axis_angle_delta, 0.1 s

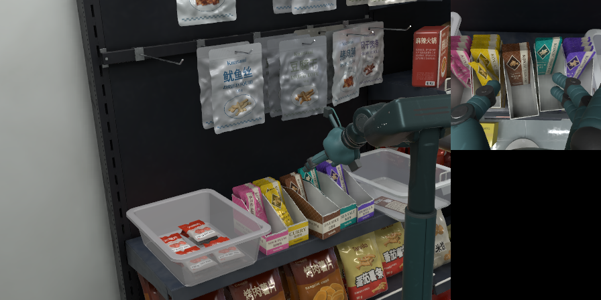R 407 392 1289, 54 55 -64, 73 -68 3, 71, tips 0 -45 145, 35 102 130, 12 44 147, -12 44 147, -35 103 129. Camera -968 250 1785, 91 27 -31, 26 -96 -7

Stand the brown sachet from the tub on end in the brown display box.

position: 4.2 -4.0 0.2; rotation: -0.52 0.26 -0.81 6.2; gripper: 7.9; thumb: 0.0 -0.5 0.0; index: 0.0 0.0 0.0; middle: 0.0 0.4 0.0; ring: 0.0 0.3 0.0; little: 0.0 -0.1 0.1
